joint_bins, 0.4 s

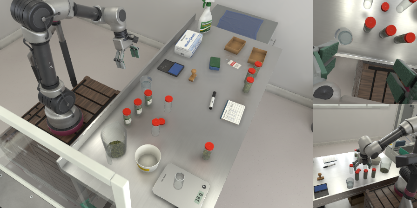R joints -85 -2 125 -19 60 100, 428 275 249, 28 -5 -96, -10 -99 2, 103. Camera 1052 -583 1154, -30 57 -76, 86 50 3

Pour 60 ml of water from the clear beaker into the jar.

121 174 122 89 104 180 225
